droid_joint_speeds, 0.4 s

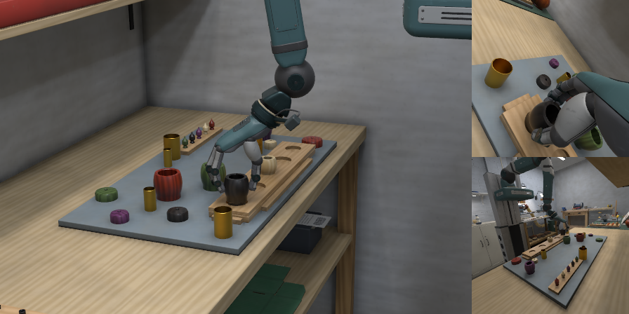R joints -21 72 118 -47 0, 452 169 73, 0 0 -100, 93 36 0, 44, tips 15 17 125, 24 75 125, 6 76 125. Torso joints 844. Base. Camera -90 1494 623, 36 -88 -33, -93 -37 -2

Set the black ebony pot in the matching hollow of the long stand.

[0.00, 0.06, -0.05, -0.01, 0.00, 0.70, 0.000, 0.000, 0.000, 0.000, 0.000, 0.000, 0.000, 0.000, 0.000, 0.000, 0.000, 0.000, 0.000]
